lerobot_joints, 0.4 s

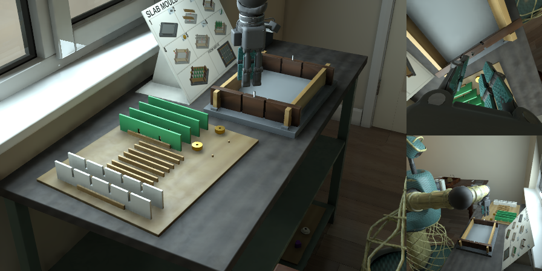R joints 109 32 68 116 100 73 54, 632 -26 145, 0 0 -100, -42 91 0, 33. Torso joints 589. Camera 451 1269 754, 20 -83 -52, -97 -23 0
{"j1.pos": 109.0, "j2.pos": 32.4, "j3.pos": 67.9, "j4.pos": 115.6, "j5.pos": 100.0, "j6.pos": 72.7, "j7.pos": 53.8, "grip.pos": 30, "t1.pos": 588.5}

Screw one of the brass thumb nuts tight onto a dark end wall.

{"j1.pos": 107.3, "j2.pos": 30.5, "j3.pos": 69.5, "j4.pos": 113.1, "j5.pos": 99.9, "j6.pos": 73.9, "j7.pos": 19.2, "grip.pos": 30, "t1.pos": 588.5}
